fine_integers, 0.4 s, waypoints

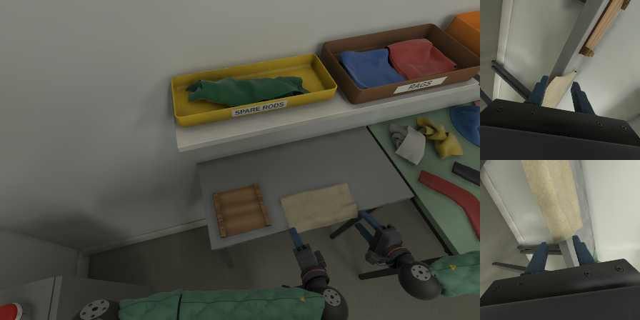R 551 -208 2, 90 8 -43, 44 -7 90, 48. L 545 25 16, 88 -2 -47, 45 25 86, 45. Base. Camera 417 211 748, 52 -9 -85, -21 -98 -3
55079,-20816,222,15806,15404,10722,4823,54476,2517,1590,13301,16924,7826,4529,0,0,0

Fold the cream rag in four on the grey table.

57967,-20807,-512,15798,15415,10709,5224,57142,2505,657,13301,16925,7816,4529,-7,0,0
